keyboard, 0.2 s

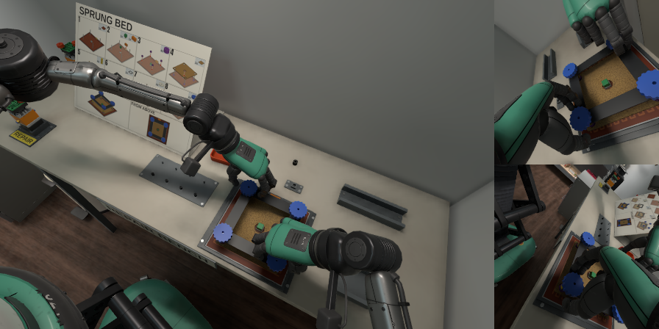R 84 545 134, 0 100 1, -88 0 47, 50, tips 15 14 124, 24 80 126, 7 80 126, -10 40 64, -21 39 57. L 27 548 306, 1 100 1, -95 1 31, 50, tips 15 -15 124, 24 -80 125, 6 -79 125, -10 -40 63, -22 -40 57. Base. Camera 603, 3 83 56, 100 -4 0

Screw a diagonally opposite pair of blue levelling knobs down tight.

R> q16 x1 thumb 0 1 0 index 0 -2 0 middle 0 -1 0 ring 0 0 1 little 0 0 1 L> s1 k1 q16 x1 index 0 1 0 ring 0 0 1 little 0 0 2
